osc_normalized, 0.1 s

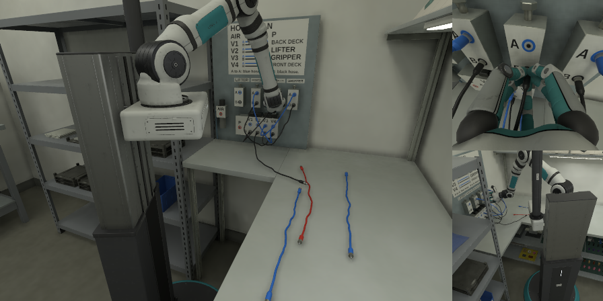R 495 590 266, 22 93 -29, 55 -36 -75, 10, tips 0 -13 146, 13 -4 146, 8 10 146, -8 11 147, -13 -4 147. Base. Camera 224 -713 530, 1 93 -37, 100 -2 -2

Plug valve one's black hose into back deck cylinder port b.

[0.006, -0.002, 0.004, 0.000, 0.000, 0.000, 0.74, 0.000, -0.032, 0.006, 0.031, -0.008, 0.005, 0.019, 0.025, 0.005, -0.019, 0.025, 0.005, -0.031, -0.007, 0.005, 0.000, 0.000, 0.000]
